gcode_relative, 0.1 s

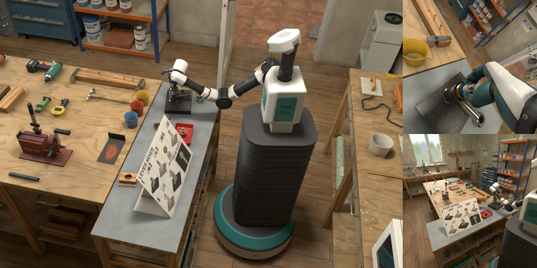R 550 -358 151, 0 0 -100, 32 -95 0, 14, tips 14 32 123, 24 60 125, 6 62 125, -10 42 56, -22 41 51. Base. Camera 439 1469 1607, -3 -70 -72, -100 1 2

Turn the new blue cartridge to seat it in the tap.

G91 G1 X0.0 Y0.0 Z0.0 A0.0 B-0.2 C-1.1 S0.1
M100 (thumb) 0.9 0.6 -0.2
